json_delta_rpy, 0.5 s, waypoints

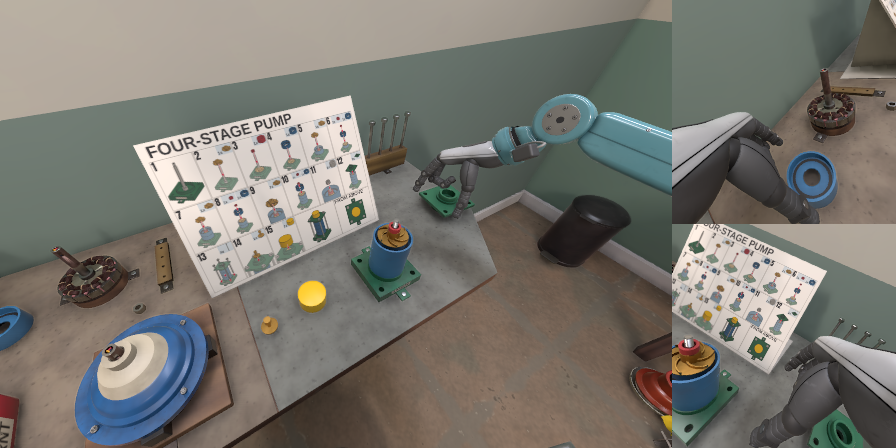R 538 -301 141, -14 31 -94, 91 42 0, 60, tips 16 -4 125, 15 98 126, 6 44 74. L 489 567 73, -7 -33 -94, -98 21 0, 64, tips 15 7 124, 15 -100 125, 6 -43 74. Base. Camera 181 -16 481, 68 -14 -72, -20 -98 0

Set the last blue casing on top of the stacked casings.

{"right": {"position": {"x": -0.7, "y": -0.1, "z": -0.4}, "grip": 0.63, "thumb": {"thumb_x": 0.1, "thumb_y": 0.1, "thumb_z": 0.0}, "index": {"index_x": 0.0, "index_y": 0.1, "index_z": 0.5}, "middle": {"middle_x": 0.0, "middle_y": -0.5, "middle_z": -0.4}}, "left": {"position": {"x": -0.1, "y": -7.3, "z": -14.9}, "rotation": {"roll": 0.0, "pitch": -0.1, "yaw": 0.1}, "grip": 0.66, "thumb": {"thumb_x": 0.0, "thumb_y": 0.2, "thumb_z": 0.5}, "index": {"index_x": 0.1, "index_y": 0.0, "index_z": 0.1}, "middle": {"middle_x": -0.3, "middle_y": -0.6, "middle_z": -0.7}}, "base": {"forward": -0.3, "left": 0.2, "turn_left": 0.0}}
